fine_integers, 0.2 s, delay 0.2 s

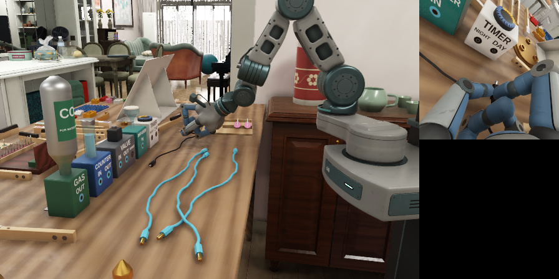R 522 -367 41, 67 -45 -59, -58 -82 -3, 6, tips 0 -2 153, 21 0 125, 0 23 163, 23 0 99. Base. Camera 616 820 380, -14 -95 -29, -99 15 0
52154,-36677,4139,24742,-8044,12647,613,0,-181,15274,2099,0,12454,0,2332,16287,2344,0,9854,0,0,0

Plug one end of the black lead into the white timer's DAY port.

56596,-36695,3558,24720,-8028,12647,0,0,526,14825,2121,0,12479,0,864,15721,2370,0,9786,7,0,0
